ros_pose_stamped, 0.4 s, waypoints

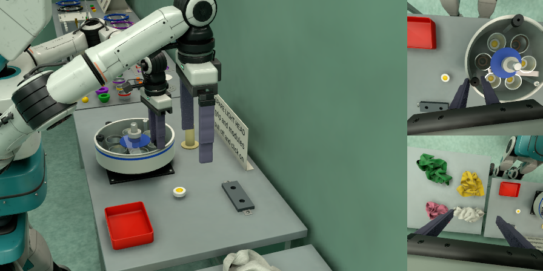R 462 -423 404, 0 0 -100, 0 100 0, 128. L 473 93 123, 0 -1 -100, -25 97 0, 35. Camera 246 -1251 866, 24 85 -47, 96 -27 0
right_pose: {position: {x: 0.4620, y: -0.4230, z: 0.4036}, orientation: {x: 0.000, y: 1.000, z: 0.000, w: 0.001}}
right_gripper: {position: 0.1280}
left_pose: {position: {x: 0.4727, y: 0.0931, z: 0.1234}, orientation: {x: 0.124, y: -0.992, z: 0.003, w: 0.001}}
left_gripper: {position: 0.0347}

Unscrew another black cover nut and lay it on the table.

right_pose: {position: {x: 0.4620, y: -0.4231, z: 0.4035}, orientation: {x: 0.000, y: 1.000, z: 0.000, w: 0.001}}
left_pose: {position: {x: 0.4730, y: 0.0932, z: 0.1233}, orientation: {x: -0.241, y: -0.970, z: 0.002, w: 0.002}}
left_gripper: {position: 0.0177}
